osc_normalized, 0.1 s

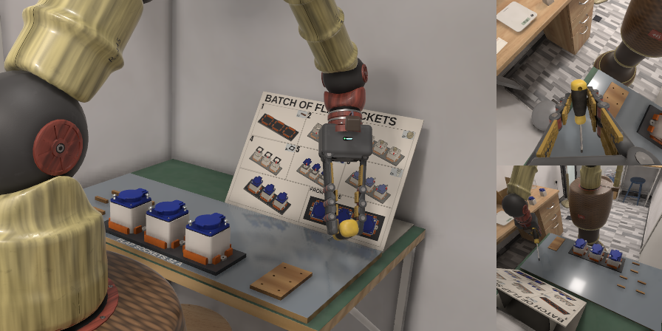R 607 -108 134, -38 -29 -88, -60 80 0, 32. Camera -309 -507 559, 79 53 -31, 57 -82 5

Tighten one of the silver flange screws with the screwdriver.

[0.024, 0.043, 0.031, -0.049, 0.051, 0.086, 0.57]
